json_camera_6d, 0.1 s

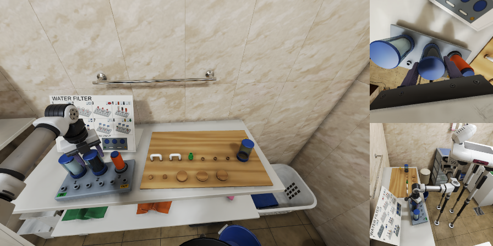R -383 145 586, 0 77 63, 78 -40 48, 60. Base. Head 20 39. Camera 1427, 0 -78 -63
{"arm": {"position": [-0.383, 0.145, 0.586], "rotation": [-0.627, -0.495, 0.602, 0.779, -0.398, 0.484], "gripper": 0.060}, "base": [0.000, 0.000, 0.000], "head": [0.351, 0.682]}

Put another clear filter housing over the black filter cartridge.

{"arm": {"position": [-0.384, 0.146, 0.587], "rotation": [-0.628, -0.501, 0.596, 0.778, -0.407, 0.478], "gripper": 0.070}, "base": [0.000, 0.000, 0.000], "head": [0.351, 0.682]}
